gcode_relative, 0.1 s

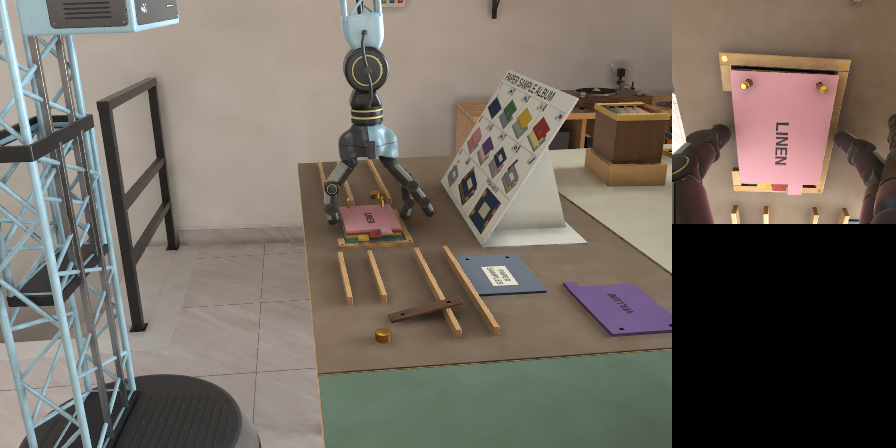R 587 -113 35, 1 -1 -100, 100 7 1, 119, tips 0 -73 177, 30 115 165, 0 69 178, -30 113 166. Camera 526 -1330 448, -1 94 -34, 100 -1 -3

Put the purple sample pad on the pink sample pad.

G91 G1 X0.1 Y0.0 Z7.4 A0.0 B0.0 C0.0 S114.6
M100 (index) 0.0 1.7 -1.6
M100 (middle) 0.0 -4.8 -0.5
M100 (ring) 0.0 1.8 -2.0
